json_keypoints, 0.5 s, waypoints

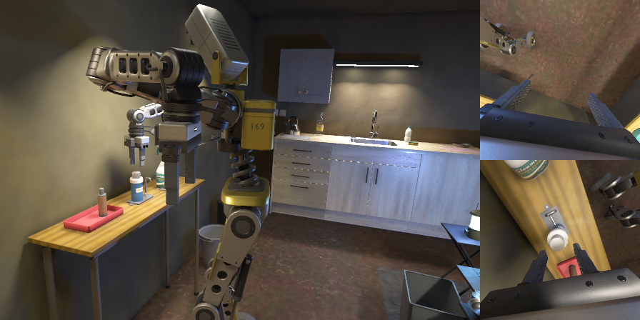R 471 -190 188, 1 0 -100, -90 44 -1, 51. L 57 571 343, 0 0 -100, 0 100 0, 110. Base. Camera -85 1093 517, 7 -97 -22, -100 -8 4
{"right": {"points": [469.7, -190.3, 307.7, 502.4, -205.2, 187.9, 439.0, -174.2, 187.5]}, "left": {"points": [57.2, 571.5, 462.8, 57.2, 636.4, 342.7, 57.1, 506.4, 342.8]}, "base": [0.0, 0.0, 0.000]}

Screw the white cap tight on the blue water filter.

{"right": {"points": [446.8, -185.9, 344.3, 479.3, -200.9, 224.4, 415.8, -170.0, 224.1]}, "left": {"points": [57.1, 571.4, 462.9, 57.1, 636.4, 342.9, 57.1, 506.4, 342.9]}, "base": [-0.1, 0.0, 0.000]}
